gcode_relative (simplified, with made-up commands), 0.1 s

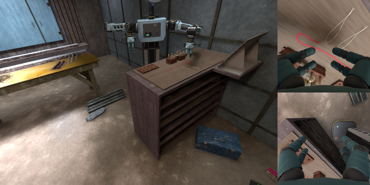R 398 -215 1028, 0 0 -100, -100 0 0, 89, tips 18 -53 131, 19 53 131, -19 53 131, -19 -53 131. L 519 309 969, -1 -1 -100, 96 -27 0, 34, tips 19 25 110, 19 -25 109, -19 -25 109, -19 25 109. Base. Camera 1682 -66 1403, -82 -8 -57, -4 100 -8

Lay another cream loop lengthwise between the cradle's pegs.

T1 G91 G1 X0.0 Y0.0 Z0.0 A0.0 B0.0 C0.0 S89.5
T2 G91 G1 X13.3 Y8.9 Z-6.6 A0.0 B-0.1 C-7.5 S34.5
